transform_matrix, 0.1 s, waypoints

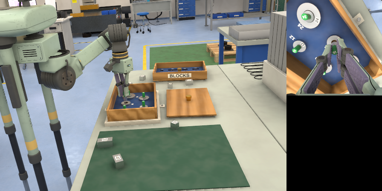R 513 -58 928, 0 0 -100, -76 65 0, 9. Base. Camera 654 -1160 1357, -5 92 -38, 100 3 -8
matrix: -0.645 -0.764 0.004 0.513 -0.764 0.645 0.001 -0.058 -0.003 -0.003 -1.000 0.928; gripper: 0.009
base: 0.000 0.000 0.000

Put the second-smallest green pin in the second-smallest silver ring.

matrix: -0.645 -0.764 0.002 0.513 -0.764 0.645 0.001 -0.059 -0.002 0.000 -1.000 0.922; gripper: 0.008
